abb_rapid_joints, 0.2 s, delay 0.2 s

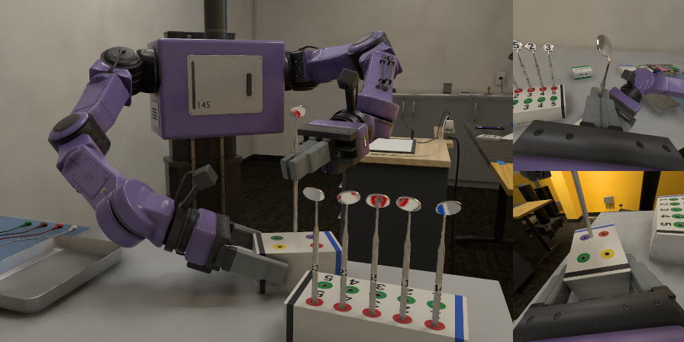R joints 58 28 124 48 109 68 -104, 691 -121 836, 29 89 -35, 95 -30 0, 84. L joints 100 10 56 58 42 -29 81, 702 -94 970, 40 -88 -26, -91 -41 0, 4. Torso joints 680. Camera 1261 -375 1104, -91 37 -22, 37 93 0
T_ROB_R: MoveAbsJ [57.7,27.8,123.8,47.8,109.5,68.4,-104.5], vmax, fine, tool0;
T_ROB_R: g_MoveTo 84.2;
T_ROB_L: MoveAbsJ [99.9,10.1,56.4,57.8,42.2,-29.0,81.2], vmax, fine, tool0;
T_ROB_L: g_MoveTo 4.3;
Set_torso [680.1];

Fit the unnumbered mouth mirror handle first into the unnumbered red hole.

T_ROB_R: MoveAbsJ [57.7,27.8,123.8,47.8,109.5,68.5,-104.6], vmax, fine, tool0;
T_ROB_R: g_MoveTo 68.0;
T_ROB_L: MoveAbsJ [97.3,7.4,54.3,47.4,42.3,-37.0,86.9], vmax, fine, tool0;
T_ROB_L: g_MoveTo 0.0;
